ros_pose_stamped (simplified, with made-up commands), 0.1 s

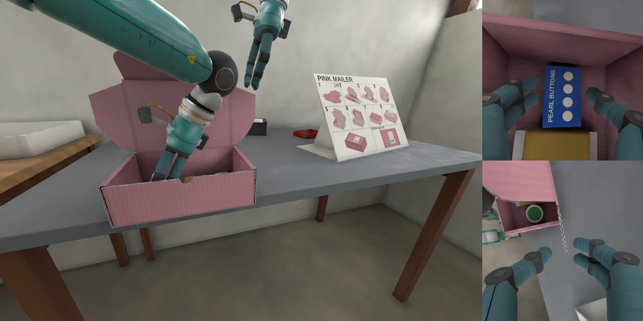R 615 -180 231, 3 25 -97, 99 -17 -1, 27, tips 0 -22 146, 12 21 147, -12 22 147. L 541 48 36, 10 54 -84, 99 0 12, 59, tips 0 39 146, 12 -38 147, -12 -38 147. Base. Camera 189 -26 202, 90 -26 -36, -28 -96 0
right_pose: {position: {x: 0.6155, y: -0.1799, z: 0.2311}, orientation: {x: -0.759, y: -0.639, z: -0.092, w: 0.086}}
right_gripper: {position: 0.0266}
right_thumb: {thumb_x: 0.0000, thumb_y: -0.0222, thumb_z: 0.1458}
right_index: {index_x: 0.0115, index_y: 0.0214, index_z: 0.1468}
right_middle: {middle_x: -0.0115, middle_y: 0.0215, middle_z: 0.1471}
left_pose: {position: {x: 0.5406, y: 0.0478, z: 0.0357}, orientation: {x: -0.668, y: -0.688, z: -0.237, w: 0.157}}
left_gripper: {position: 0.0593}
left_thumb: {thumb_x: 0.0000, thumb_y: 0.0387, thumb_z: 0.1455}
left_index: {index_x: 0.0115, index_y: -0.0379, index_z: 0.1468}
left_middle: {middle_x: -0.0115, middle_y: -0.0376, middle_z: 0.1467}
base: {forward: 0.0000, left: 0.0000, turn_left: 0.000}

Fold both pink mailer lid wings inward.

right_pose: {position: {x: 0.6155, y: -0.1797, z: 0.2312}, orientation: {x: -0.759, y: -0.639, z: -0.092, w: 0.085}}
right_gripper: {position: 0.0263}
right_index: {index_x: 0.0115, index_y: 0.0209, index_z: 0.1471}
right_middle: {middle_x: -0.0115, middle_y: 0.0214, middle_z: 0.1472}
left_pose: {position: {x: 0.5403, y: 0.0472, z: 0.0665}, orientation: {x: -0.660, y: -0.692, z: -0.257, w: 0.137}}
left_gripper: {position: 0.0596}
left_thumb: {thumb_x: 0.0000, thumb_y: 0.0383, thumb_z: 0.1459}
left_index: {index_x: 0.0115, index_y: -0.0377, index_z: 0.1468}
left_middle: {middle_x: -0.0115, middle_y: -0.0374, middle_z: 0.1468}
base: {forward: 0.0001, left: 0.0000, turn_left: 0.000}
